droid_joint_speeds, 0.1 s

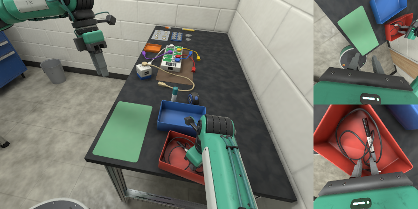R joints 83 36 -90 78 85 -85 -45, 695 -238 33, 0 0 -100, 100 -5 0, 24. L joints 101 43 -84 101 -69 85 -121, 576 137 262, 0 -34 -94, -1 -94 34, 40. Torso joints 562. Camera 424 -307 552, 48 52 -71, 76 -64 5

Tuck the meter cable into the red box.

[0.21, 0.01, 0.14, 0.04, 0.14, -0.31, -0.08, 0.78, 0.00, 0.01, 0.00, 0.00, 0.00, 0.00, 0.00, 0.64, 0.001]
